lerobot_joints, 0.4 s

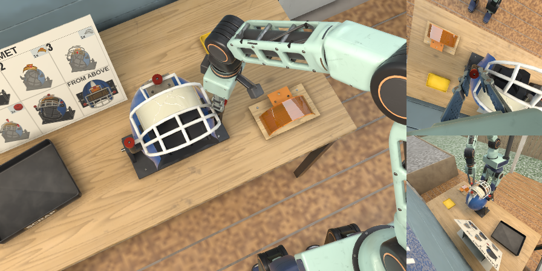R joints -7 35 22 99 -17 49 -11, 496 204 1002, 0 0 -100, -74 68 0, 25. Torso joints 433. Base. Camera 115 367 1976, 30 -9 -95, -29 -96 0
{"j1.pos": -6.8, "j2.pos": 34.9, "j3.pos": 22.5, "j4.pos": 99.2, "j5.pos": -17.0, "j6.pos": 49.0, "j7.pos": -10.5, "grip.pos": 18, "t1.pos": 433.3, "forward.pos": 0.0, "left.pos": 0.0, "turn_left.pos": 0.0}

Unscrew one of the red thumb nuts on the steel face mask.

{"j1.pos": 0.6, "j2.pos": 37.1, "j3.pos": 32.7, "j4.pos": 99.3, "j5.pos": -24.9, "j6.pos": 50.7, "j7.pos": -48.7, "grip.pos": 0, "t1.pos": 433.4, "forward.pos": 0.1, "left.pos": -0.2, "turn_left.pos": 0.0}
